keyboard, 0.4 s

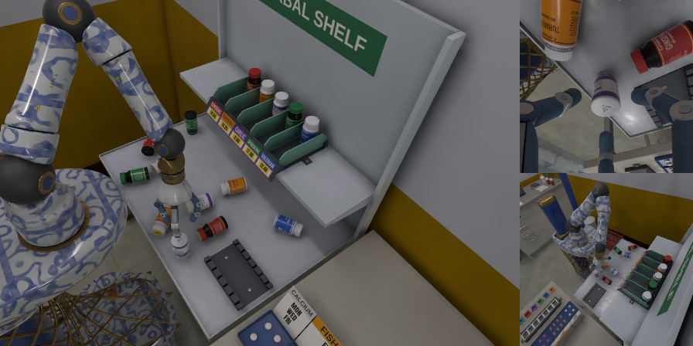R -180 869 558, 2 96 -27, 90 -13 -41, 64, tips 0 -40 146, 35 20 147, -35 20 147. Base. Camera 1728, 4 76 65, 100 -5 0

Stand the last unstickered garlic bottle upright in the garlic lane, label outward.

> d1 f18 s28 x1
